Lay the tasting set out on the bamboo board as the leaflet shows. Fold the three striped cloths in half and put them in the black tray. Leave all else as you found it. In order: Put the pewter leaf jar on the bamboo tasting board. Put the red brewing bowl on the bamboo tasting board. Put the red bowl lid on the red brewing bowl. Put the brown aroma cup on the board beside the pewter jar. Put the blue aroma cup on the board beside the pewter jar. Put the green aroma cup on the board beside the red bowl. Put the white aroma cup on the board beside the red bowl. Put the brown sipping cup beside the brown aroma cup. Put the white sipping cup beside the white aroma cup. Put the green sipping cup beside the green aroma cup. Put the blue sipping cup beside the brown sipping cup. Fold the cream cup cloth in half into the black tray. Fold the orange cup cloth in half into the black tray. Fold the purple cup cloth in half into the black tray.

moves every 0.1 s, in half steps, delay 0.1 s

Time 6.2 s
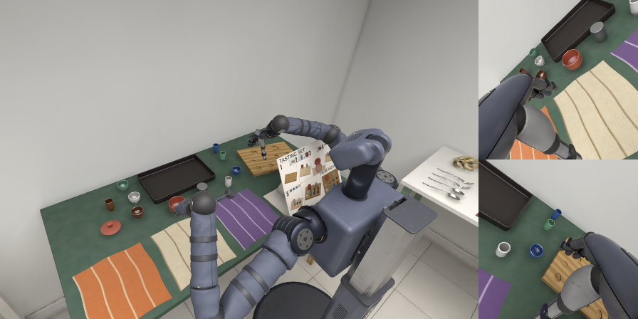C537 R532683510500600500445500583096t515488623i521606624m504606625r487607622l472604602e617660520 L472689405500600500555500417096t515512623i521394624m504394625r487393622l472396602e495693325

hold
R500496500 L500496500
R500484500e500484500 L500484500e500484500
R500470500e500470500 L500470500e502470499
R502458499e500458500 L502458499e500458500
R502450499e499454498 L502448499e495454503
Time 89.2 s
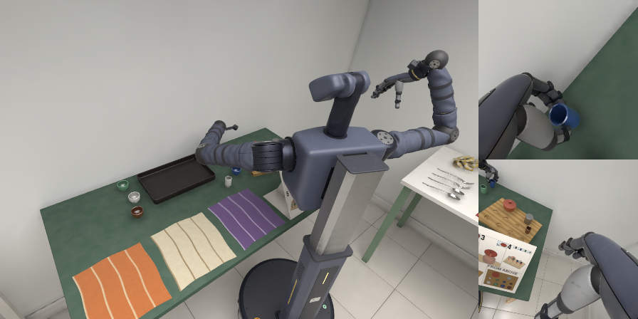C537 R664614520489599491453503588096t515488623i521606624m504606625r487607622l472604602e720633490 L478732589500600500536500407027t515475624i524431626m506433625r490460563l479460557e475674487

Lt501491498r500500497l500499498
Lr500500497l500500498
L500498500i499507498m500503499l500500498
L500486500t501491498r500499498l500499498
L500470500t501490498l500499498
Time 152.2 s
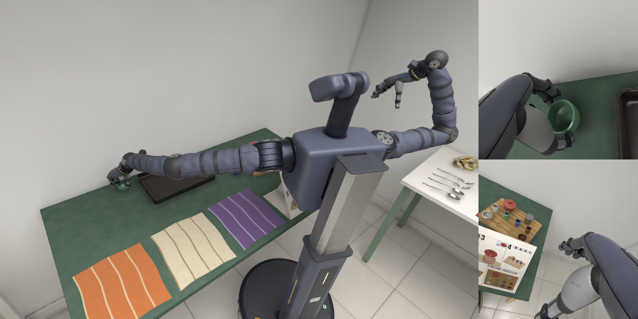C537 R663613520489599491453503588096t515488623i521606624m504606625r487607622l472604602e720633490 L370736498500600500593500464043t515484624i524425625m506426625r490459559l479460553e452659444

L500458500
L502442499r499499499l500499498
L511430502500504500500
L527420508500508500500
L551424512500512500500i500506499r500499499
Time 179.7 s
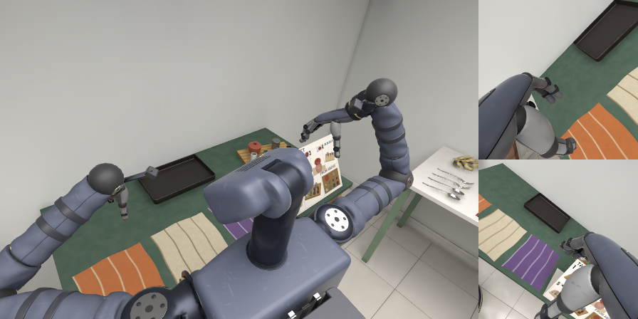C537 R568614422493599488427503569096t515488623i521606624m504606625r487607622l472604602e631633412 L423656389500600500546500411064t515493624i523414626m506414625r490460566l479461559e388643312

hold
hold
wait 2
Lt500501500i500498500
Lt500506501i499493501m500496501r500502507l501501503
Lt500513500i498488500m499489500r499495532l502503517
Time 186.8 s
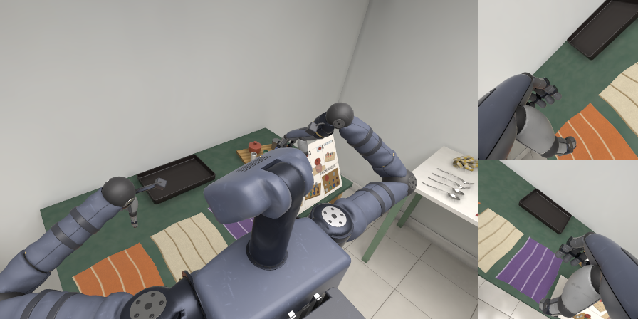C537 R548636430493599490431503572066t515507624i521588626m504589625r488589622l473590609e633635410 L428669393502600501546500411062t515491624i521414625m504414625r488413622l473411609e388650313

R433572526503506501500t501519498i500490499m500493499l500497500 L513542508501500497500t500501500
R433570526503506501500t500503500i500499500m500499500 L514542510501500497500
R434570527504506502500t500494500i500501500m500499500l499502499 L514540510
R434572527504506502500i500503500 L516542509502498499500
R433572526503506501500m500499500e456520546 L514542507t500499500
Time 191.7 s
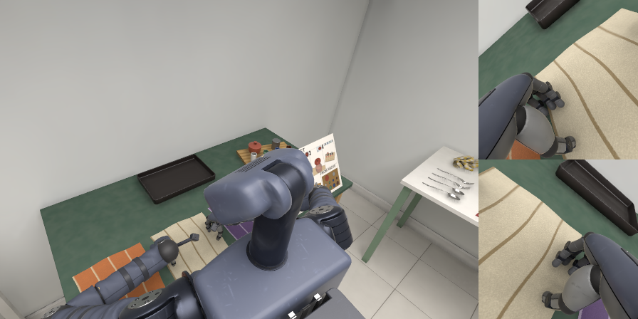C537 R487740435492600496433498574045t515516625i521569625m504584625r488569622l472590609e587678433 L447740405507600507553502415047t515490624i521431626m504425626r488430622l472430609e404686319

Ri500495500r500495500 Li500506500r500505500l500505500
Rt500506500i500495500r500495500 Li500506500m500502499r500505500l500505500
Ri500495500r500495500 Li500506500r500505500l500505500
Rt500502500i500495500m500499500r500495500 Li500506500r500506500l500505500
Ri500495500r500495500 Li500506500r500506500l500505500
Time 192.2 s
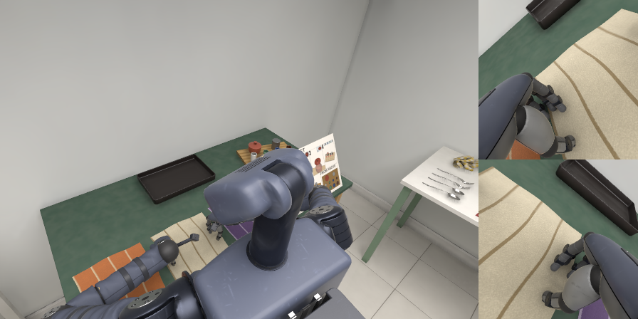C537 R488740435492600495433498574041t515516625i521561625m504584625r488561622l472591609e587678433 L447740405506600507553502415040t515489624i521440626m504428625r488439622l472438609e404687319

Ri500495500r500495500 Li500506500r500506500l500506500
Ri500495500r500494500 Li500506499r500506500l501506500
Ri500494500r500494500 Li500507499r500506500l501506500
Ri500494500r500494500 Lr500506500l500506500
Ri500494499r500494500 Lt500494500i500502499r500501500l500502500
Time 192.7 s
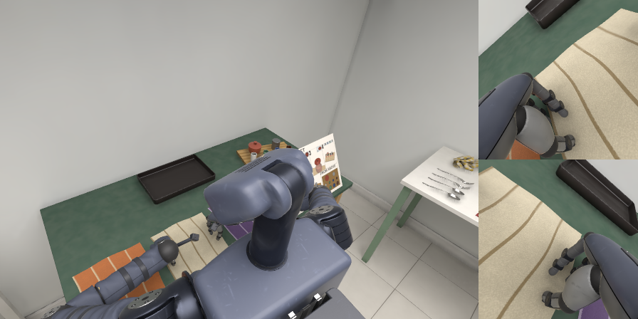C537 R488740435492600495433498574037t515516625i521553626m504584625r488553622l472591609e587678433 L447740405507600506553502415035t515488624i521449625m504428625r488448622l472447609e404686319

Rt500511498i500495498m500497500r500510500 Lt501478497i499506497m500504499r500495499l500494500
Rt502527494i499490495m500493499l500499500 Lt503463492i499513494m500509498l500494500
Rt503539487i498484492m500488498l501498501 Lt504456485i498517491m500513496r500498500l500497500
Rt503533487i498484492m500487498r500502500l501498501 Lt504469487i499513492m500513497r500503500l500503500
Rt504529487i498482490m500489498r500498500l500497501 Lt505471487m500510498r500505500l500505500
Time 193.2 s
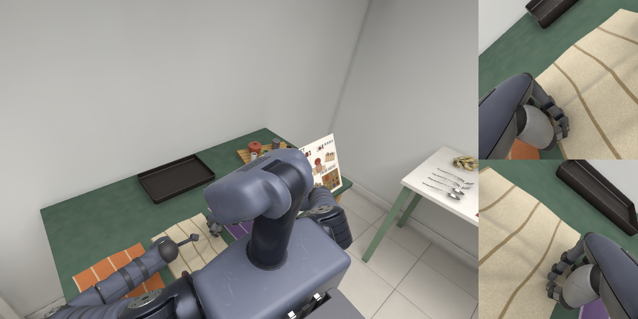C537 R487740436492600496433498574015t515532622i521545623m504580624r488560622l472589609e587678433 L447741405507600506553502415005t514467622i519459622m504436623r488446621l472444609e404687319

Rt505524489i497480489m500492499r500495500l500499500 Lt506473487m500506499r500506500l500506500
Rt506520491m500493499r500494500 Lt506473488m500505500
Rt507515493i498487492m500494499 Lt504506505i501496502m500496504
Rt507515493i498488493m500495499r500495499 Lt504506504i500496502m500495503r500498500l501499500
Rt507515493m500496499r500495499 Lt505490498i499506497m500500501r500499500
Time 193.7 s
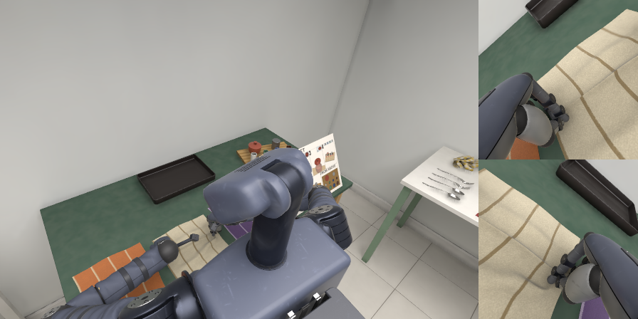C537 R487741436492600496433498574000t511550617i520539621m504566623r488556622l473584611e587678433 L447741405507600506553502415000t511459621i521456624m504444623r488453622l472451610e404687319

Rm500496499 Lt506472488i498516492m500506498r500501500l500500499
Rt508515492r500497500 Lt507466482i497519489m500509496r500501500l500501500
Lr500501500
Lt509471484i498516491
Li498513493
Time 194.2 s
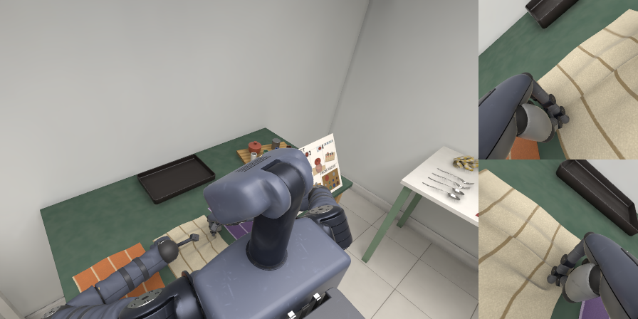C537 R487741436492600496433498574000t511551617i520540622m504564622r488551622l473584611e587678433 L447741405507600506553502415000t511454621i520460622m504443624r488453622l472451610e404687319

Rt507515492m500496499
Li498514492
Rr500499500
Rt508515492
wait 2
R502494499r500499500 L500494500
R502486499 L500486500
R499478503 L499478503m501510496
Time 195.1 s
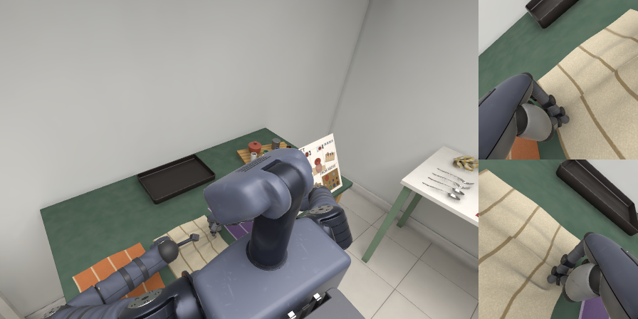C537 R488740435492600495433498574000t511552617i520540622m504563622r488549622l472585611e587678433 L447740405507600506553502415000t511453620i520459622m503442624r488453622l472451610e404686319

R496472505t508515492m500498500 L498472504
R494464506l500504499 L496464505
R494456509 L494458509
R492450513t504488508i501507503m500500503r500498500l500501499 L492450513e488474518
R491450511i501510504r500502500 L492450513
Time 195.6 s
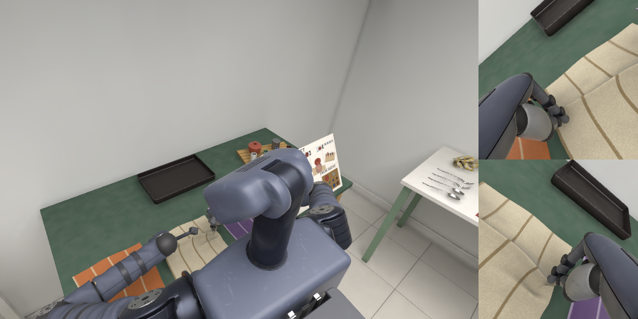C537 R487732437492600495433498574000t511552617i520540622m504561623r488549622l472587610e587674435 L446732407507600506553502415000t511453620i520459622m503442624r488453622l472451610e403684321

R496468508t504492506m500498502l500498499 L496468508
Rt505496503m500495500l500496500
R500498500m500495500l500496500 L500498500
Rm500494500l500495500
Rt504495501i501504501m500494499l500496500
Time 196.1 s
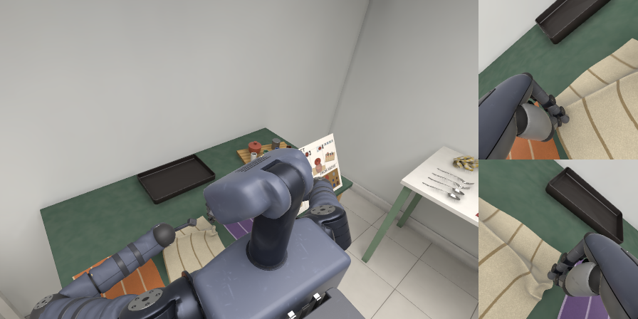C537 R486725439492600495433498574000t510548622i521547624m504558626r488551622l472583609e586671436 L445725408507600506553502415000t511453620i520459622m503442624r488453622l472451610e401680323

Rm500494499l500497500
Rt503491503i501509503m500497500r500500499l500498500
Rt503479504i503524505m500509502r501493493l501495500
Rt500463504i506547503m499531503r503484474l504478492
Rt502460501i502546499m502542501r502487456l507462472
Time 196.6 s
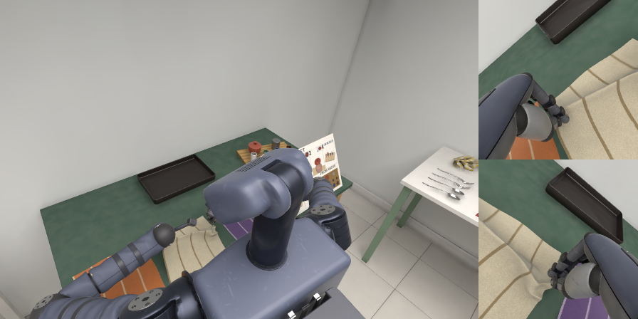C537 R486725439492600495433498574003t512537625i522555627m504556627r488548619l473577609e586671436 L445725408507600506553502415000t511453620i520459622m503442624r488453622l472451610e401680323

Rt502463496m503538497r501499456l505469457
Rt503477496m503521496r499506475l502486463
Rt501488497i500510497m501510497l500499480
Rt501496499i499506498r500501498
R499500498498500501500t500503501i499499500m500498500l501501497
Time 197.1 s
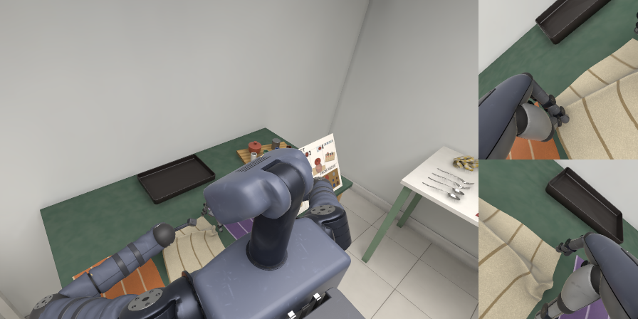C537 R486725439492600495433498574096t515489623i524602626m506605626r490540567l478538563e586671436 L445725408507600506553502415000t511453620i520459622m503442624r488453622l472451610e401680323

R492506491491502508500t500511502i500488501m500489500
R483516485483506514500t500511501i500487500m500489500
R481530482486504512500t500512500i500490499m500489499
R482540481t500508500i500497500m500496500
R488542486t500503500i500497500m500495500
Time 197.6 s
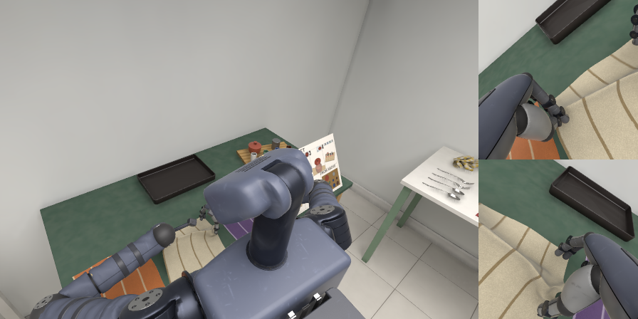C537 R482728436485598487435500576076t515501625i524590625m506594625r490540567l479539560e586674435 L445725408507600506553502415000t511453620i520459622m503442624r488453622l472451610e401680323

R495540496t500502500i500497500m500498500
R500534500t500512500i500492500m500494500r500501498l500500498
R503526501t500501500i500499500m500499500r500500499l500500499
R502514499i500502500m500499500l500499500
R500504500r500500501l500500501
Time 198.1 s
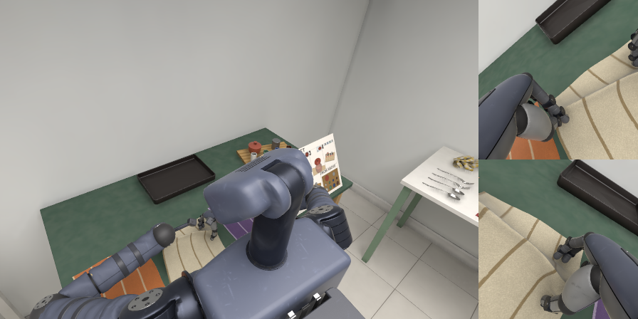C537 R481738434484598487435500576060t515511625i524584625m506587625r490540565l479539559e584679433 L445725408507600506553502415000t511453620i520459622m503442624r488453622l472451610e401680323

hold
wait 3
Rt500504500i500495500m500495500
hold
Ri500495500m500495500
Rt500503500i500495500m500495500
